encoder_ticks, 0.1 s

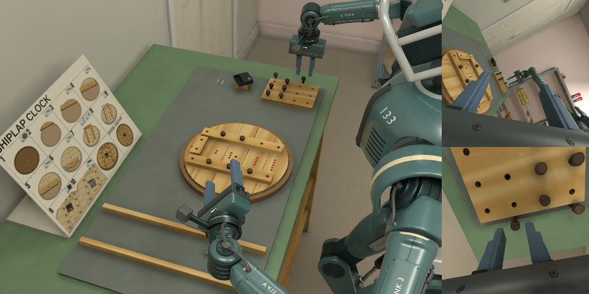R joints 103 96 -115 98 -93 78 -82, 334 -544 66, 0 0 -100, 100 -9 0, 30. L joints 26 71 -31 112 -20 45 -36, 435 182 268, 26 -97 0, -62 -16 77, 73. Torso joints 413. Base. Camera 244 915 1054, 19 -71 -68, -97 -24 -1
3216,3136,741,3163,989,2937,1118,30,2342,2858,1700,3324,1819,2555,1644,73,413,0,0,2048

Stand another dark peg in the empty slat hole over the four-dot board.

3200,3129,729,3159,989,2909,1121,30,2342,2858,1700,3324,1819,2555,1644,73,413,0,0,2048
